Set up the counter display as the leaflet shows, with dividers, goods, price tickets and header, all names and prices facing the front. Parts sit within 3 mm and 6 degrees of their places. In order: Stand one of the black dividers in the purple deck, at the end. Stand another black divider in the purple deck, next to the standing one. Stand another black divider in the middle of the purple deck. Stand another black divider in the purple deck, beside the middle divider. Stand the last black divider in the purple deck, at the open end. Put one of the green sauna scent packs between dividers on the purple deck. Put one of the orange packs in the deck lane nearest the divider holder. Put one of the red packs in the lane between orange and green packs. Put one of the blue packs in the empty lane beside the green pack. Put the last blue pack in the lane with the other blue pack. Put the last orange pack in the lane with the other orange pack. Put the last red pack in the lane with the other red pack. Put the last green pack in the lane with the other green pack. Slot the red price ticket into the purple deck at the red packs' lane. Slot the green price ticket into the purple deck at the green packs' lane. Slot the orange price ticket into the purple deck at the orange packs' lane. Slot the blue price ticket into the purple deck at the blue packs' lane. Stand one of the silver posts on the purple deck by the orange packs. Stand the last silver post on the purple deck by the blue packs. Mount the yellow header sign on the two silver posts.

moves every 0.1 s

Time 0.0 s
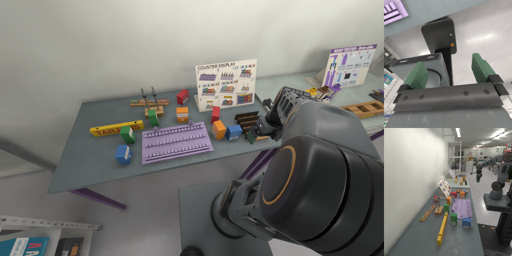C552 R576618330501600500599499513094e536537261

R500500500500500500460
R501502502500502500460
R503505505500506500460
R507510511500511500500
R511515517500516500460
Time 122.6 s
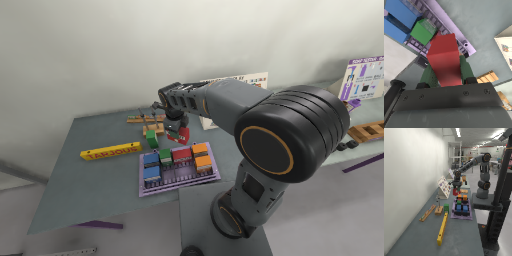C552 R489622340500600500531500595044e534537280

R517483444499462499500
R516487448500464500500
R513502459499471500500
R509517471499479500500
R504532485499489499500
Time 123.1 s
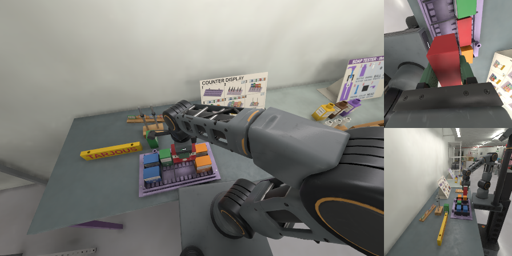C552 R495621319501600500483500599044e549537263

R502540494
R501543499500499500500
R500541500
R500534500
R500525500
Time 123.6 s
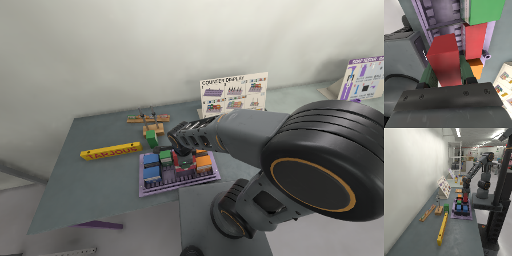C552 R496644318501600500479500598044e540536271

R501514500
R501506500
R500502500
R500501500
R500501500
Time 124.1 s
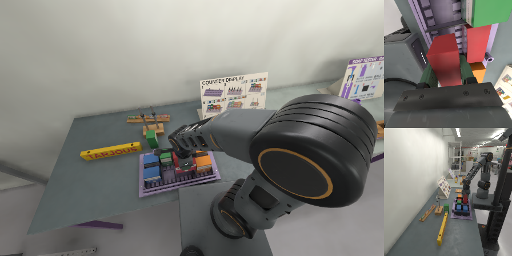C552 R496647318501600500479500598044e537536274

hold
hold
hold
R497500500
R494502501
R495507501
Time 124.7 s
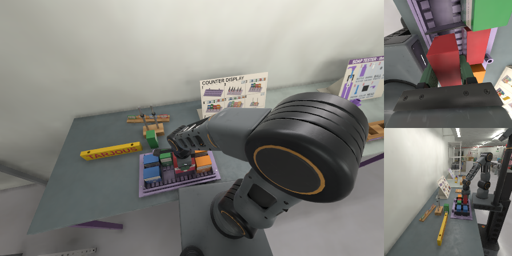C552 R494648318501600500479500598044e536536275

R498512500
R501518500
R501522500
R500523500
R500520500
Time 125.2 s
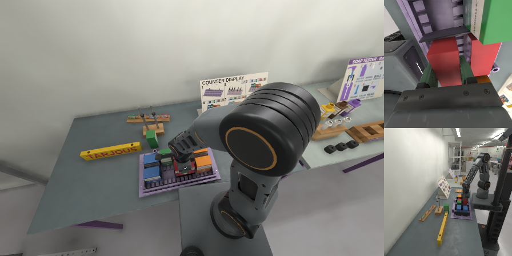C552 R494659318501600500479500598044e529538282

R501515500
R501511500
R500506500
R500503500
hold
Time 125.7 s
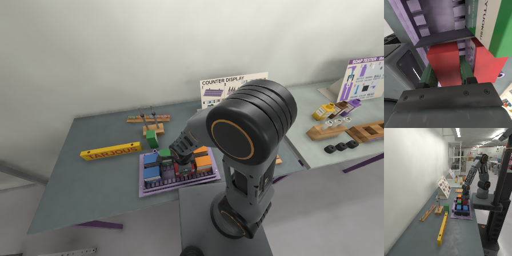C552 R495663318501600500479500598044e525540287

R500500500
hold
hold
R500500500500500500510
R500500500500500500508
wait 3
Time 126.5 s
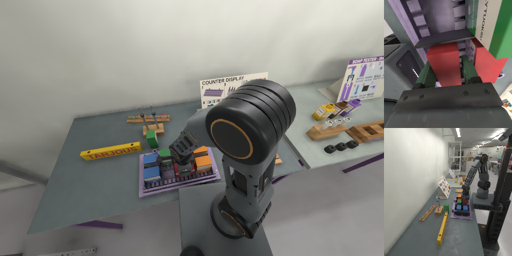C552 R494663318501600500479500598053e525540287

hold
R501499500
R501493500
R500485500
R500472500
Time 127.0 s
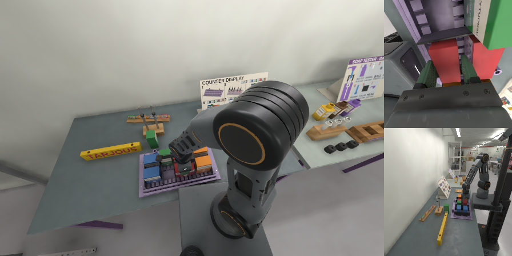C552 R494659318501600500479500598052e527539284

R499461500500501500514
R495455504500505500500
R489459509500511500500
R478472520500521500500
R469487529500531500500
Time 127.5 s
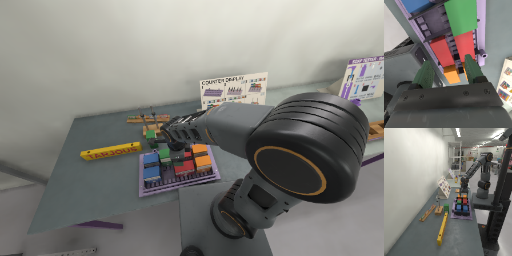C552 R490640322501600501495499600066e536536275

R461498537499538500500
R458503539500541500500
R457505540500543500500
R456506540500544501500
R456506541500544501500
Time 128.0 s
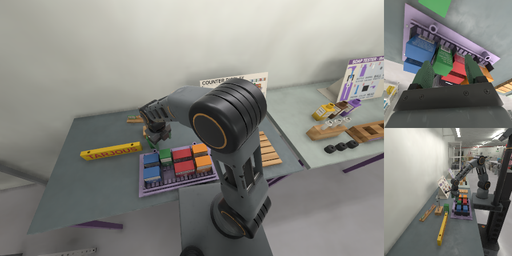C552 R466642344501600499570500571066e518543293

R457506540501543500500
R462506535501538500500
R469506529501531501500
R480509520501521501500
R490513510500511501500
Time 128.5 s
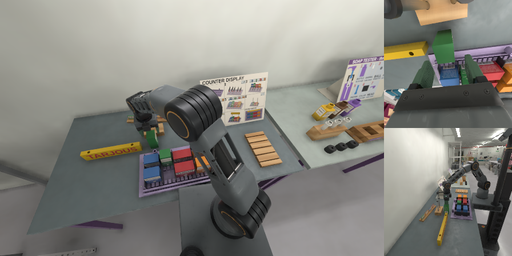C552 R450646359501600500597499524066e504555305

R496511504
R499505501
R500501500501500500500
hold
hold
hold
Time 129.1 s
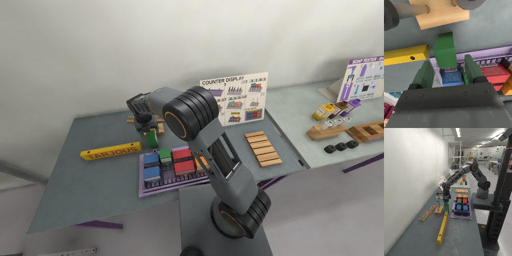C552 R450648359500600500598500522066e503557307

R499503502
R497507503
R497513503
R499517501500500500489
R500517500
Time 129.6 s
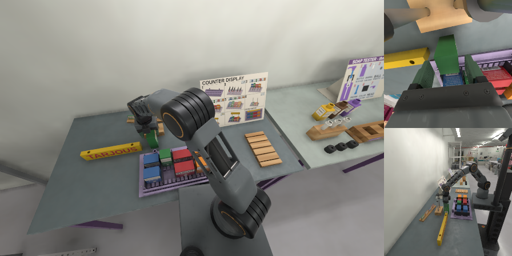C552 R449653360500600500598500522066e501559309

R500515500
R500510500
R500506500
hold
hold
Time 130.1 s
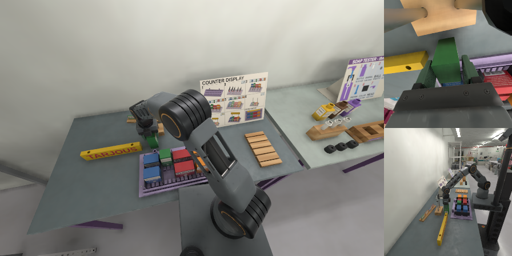C552 R449658360500600500598500522055e500561310

R500500500500500500484
hold
hold
hold
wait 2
R500492500
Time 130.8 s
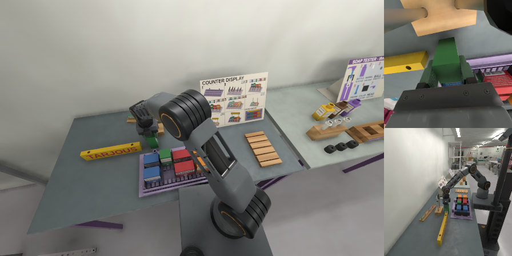C552 R449658360500600500598500522044e500561310

R500483500
R501467500
R501454498500501500500
R501446489500508500500
R500446478500516500500
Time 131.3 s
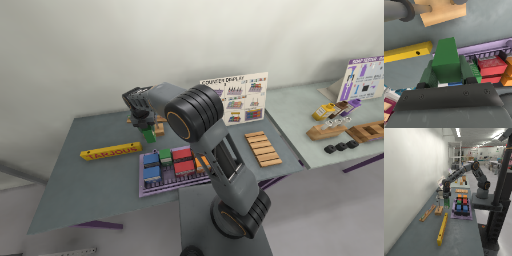C552 R449637357500600501599500514044e505554304

R501454462500527500500
R503465451499537500500
R509471445499544500500
R515472446500546500500
R525472451500546499500
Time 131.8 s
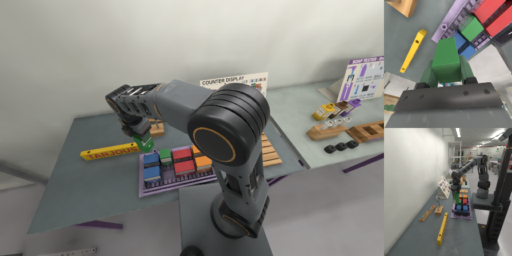C552 R453619332500600501584501446044e518542287

R533473456499545499500
R540475462499544500500
R542480468500541500500
R536495476500533499500
R526512483499524499500
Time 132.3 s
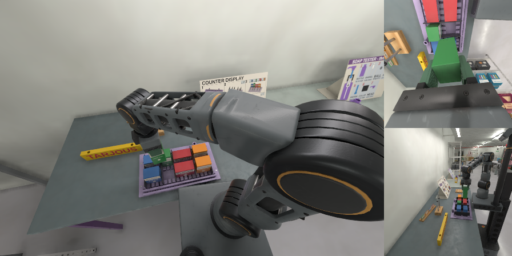C552 R472611315500600501530501405044e539536271

R514529491499514499500
R506539497500506500500
R502544499
R501544500
R500536500500500500500
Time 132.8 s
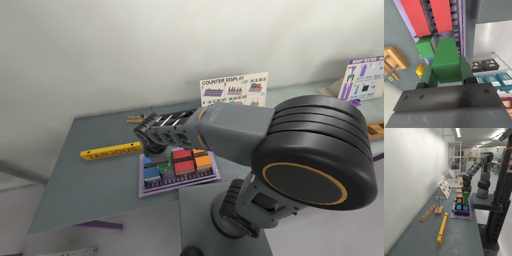C552 R475629313501600500521500402044e536536273

R500526500
R500515500
R500507500
hold
R500501500
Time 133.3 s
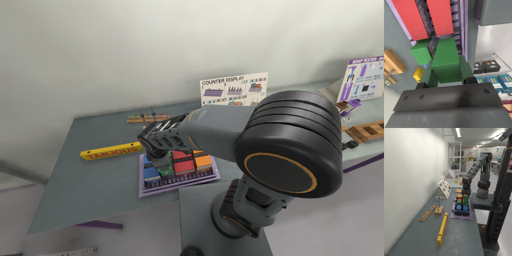C552 R475638313501600500521500402044e532537276

hold
hold
hold
R502502500
R503505501
R502509501
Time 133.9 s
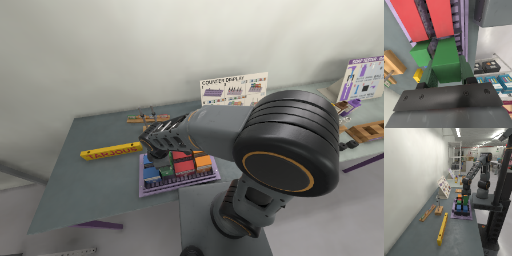C552 R475639314501600500521500402044e532537276

R501513500
R500519500
R500522500
R500523500
R501521500
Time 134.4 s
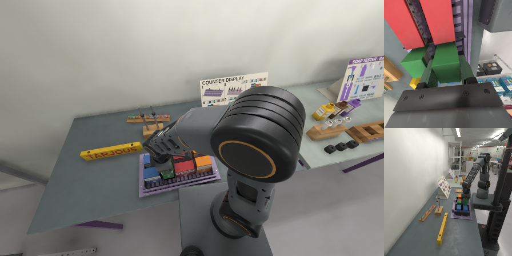C552 R475650314501600500521500402044e525538280

R501516500
R500510500
R500506500
R500503500
hold
hold
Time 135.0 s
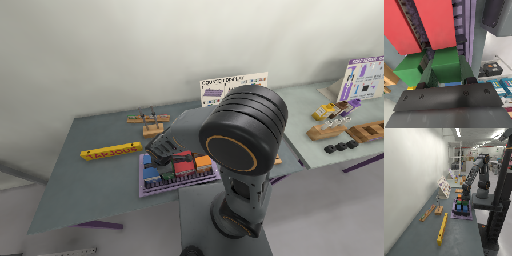C552 R475654314501600500521500402044e522540283

R500501500500500500510
R500501500500500500508
hold
hold
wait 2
R500496500
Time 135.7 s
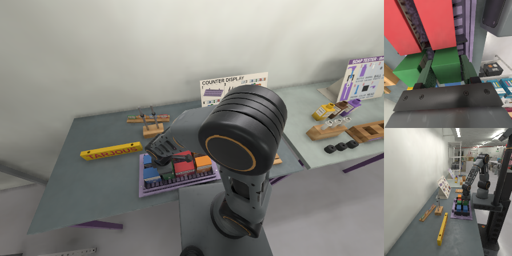C552 R475655314501600500521500402052e521540283

R500490500
R500477500
R500463500
R501455504
R502456511500501501500
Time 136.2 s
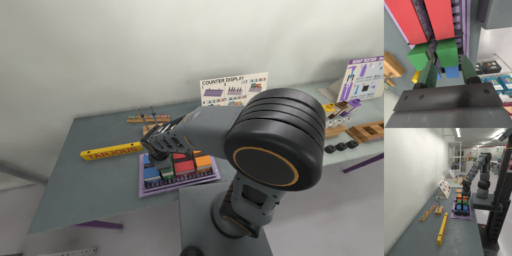C552 R475643314500600500521500402052e531537277

R503467525500501502468
R504483540499502503500
R505496553499503503500
R506503559499503504500
R505506562500503505500
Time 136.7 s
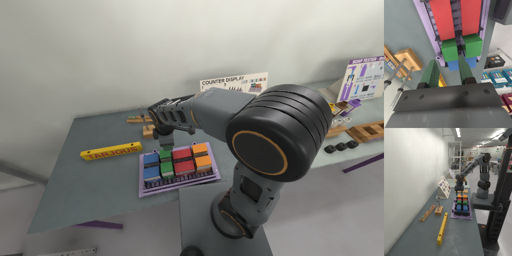C552 R478632332496600499518500402042e530538282

R503507563500503505500
R498508563500503505500
R493508563500503505500
R488508561500503505500
R484507561500503505500
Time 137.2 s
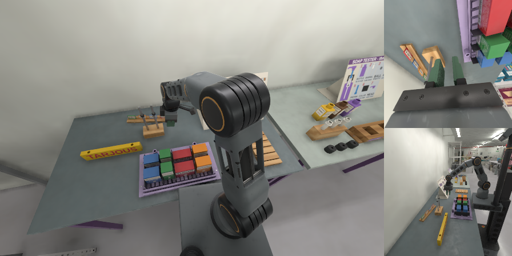C552 R476635368486599498512500401020e521546303

R479507560500503504500
R474507558500503505500
R471509556500503505500
R471510555500503505500
R474516549501503504500
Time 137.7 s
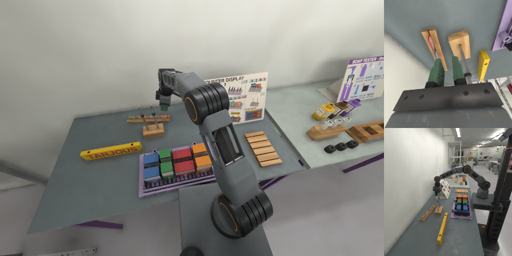C552 R464639398478597498507499400020e512568326

R479526538501502503500
R486535523500501503500
R493542511500501502500
R497540504
R499531501
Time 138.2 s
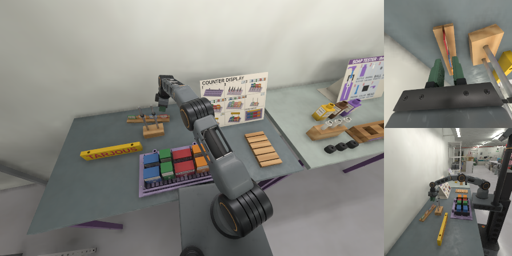C552 R458657409474597498504499400020e508588336

R499520500
R500511500
hold
R500501500
hold
hold
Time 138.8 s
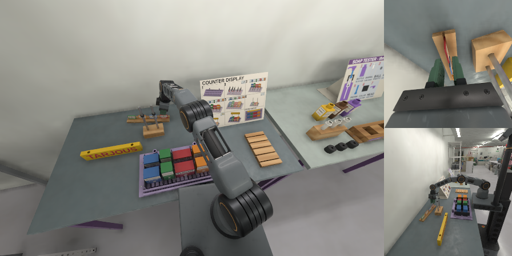C552 R458662409474597499504500400020e507591337

R500506500
R500511501501501500500
R499512501
R499510501501500500493
R500511500500500500500
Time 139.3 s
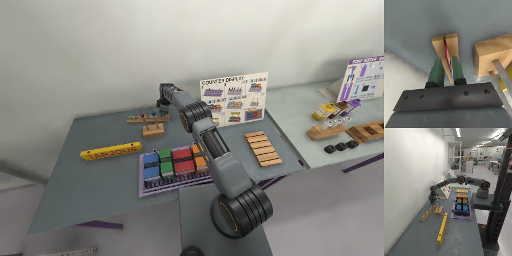C552 R458667410474597500504501400020e507593337

R501512500
R500508500
R500503500
hold
R500500500500500500487
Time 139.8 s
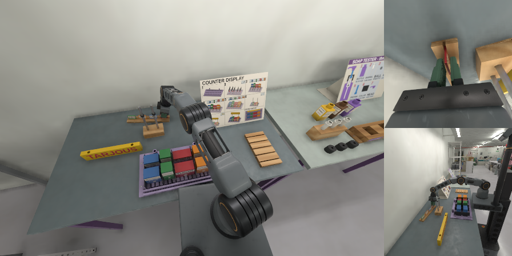C552 R458670410474597500504501400009e506595337

hold
hold
hold
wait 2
R501492500
R501483500
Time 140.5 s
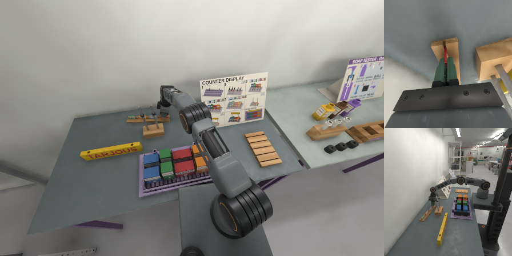C552 R458670409474597500504500400003e507594337

R501470499
R501460497
R502454496
R503453494
R504454494
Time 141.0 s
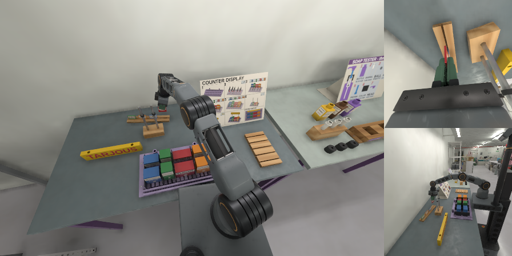C552 R458652408474597500504501400003e508582334

R503454495
R503454495
R503454495
R503454495
R503454495
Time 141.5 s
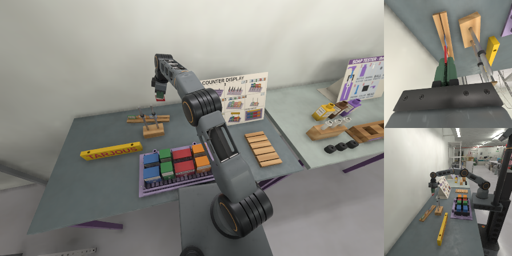C552 R460625406474597500503501400003e511573329

R503453495
R503455495
R503463496
R502473497
R501487498
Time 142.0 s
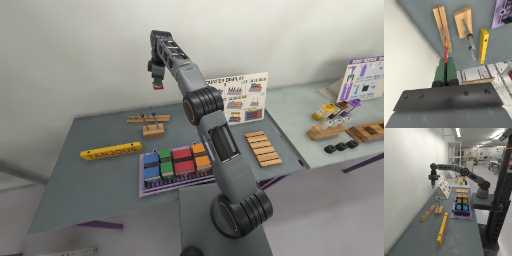C552 R461604403474597500503501400003e511572329

R500496499
hold
hold
B496500500
B483500500
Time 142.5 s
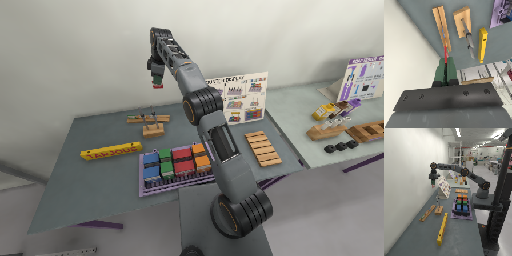C552 R461603403474597499503500400003e511572329

B469500500
B461500500
B465500500
B478500500
B493500498
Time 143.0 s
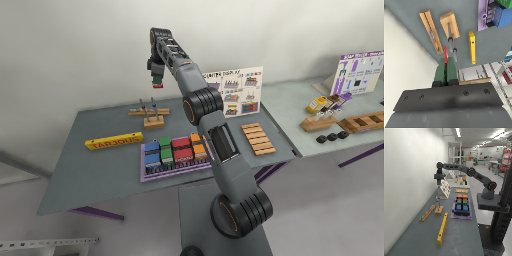C552 R461602403474597500503501400003e511572330

B501500493
R500501502 B502500485
B500500476
R501499500 B500500469
B500500462
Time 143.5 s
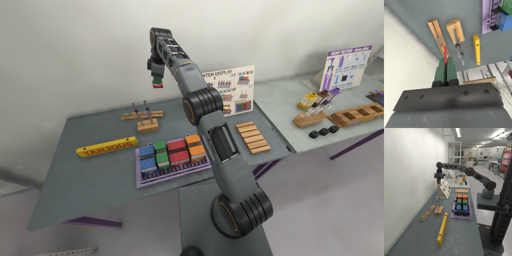C552 R462603403474597500503501400003e510572328

R501500501 B500500456
B500500450
R501500500 B500500444
B500500438
R501500501 B500500434
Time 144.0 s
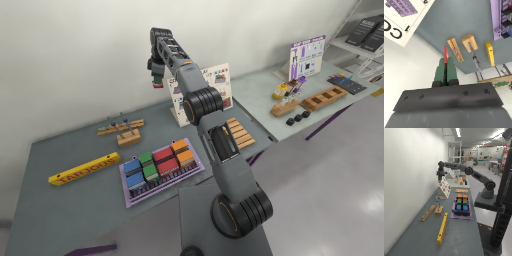C552 R462603403474597500503501400003e511572329

B500500429
R501500500 B500500425
B500500421
B500500418
B500500415
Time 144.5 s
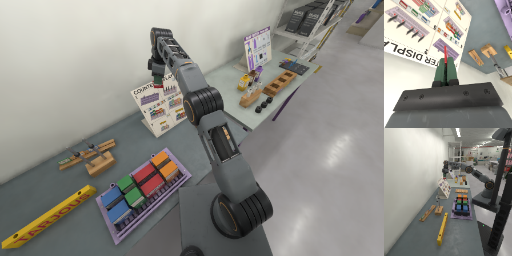C552 R462603403474597500503500400003e509572328

B500500413
B500500412
B500500413
B500500413
B500500414
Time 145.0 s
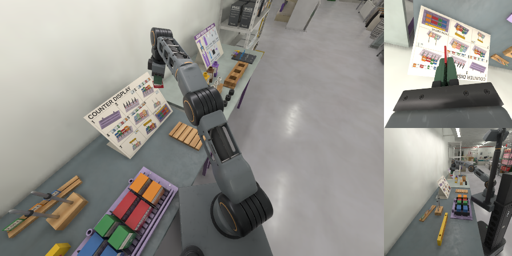C552 R462603403474597500503500400003e509572328

B500500415
B500500417
B500500421
B500500424
B500500429
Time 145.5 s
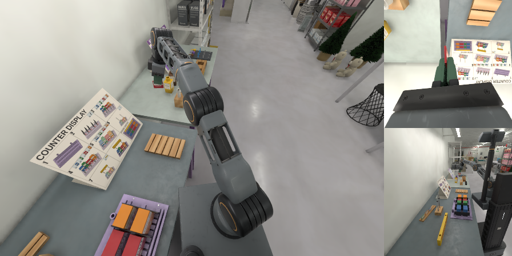C552 R462603403474597500503500400003e511572329

B500500433
B500500438
B500500445
B500500451
B500500457
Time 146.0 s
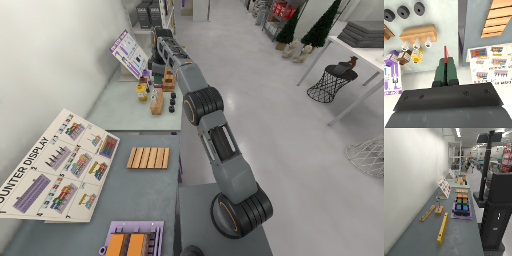C552 R462603403474597500503501400003e510572328

R499500500 B500500463
B500500471
R499500499 B500500478
B500500485
R499500499
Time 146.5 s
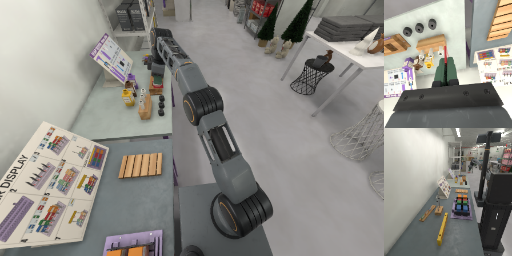C552 R462603403474597500503501400003e511572329

B497500499
B490500501
B481500500
B472500500
B463500500
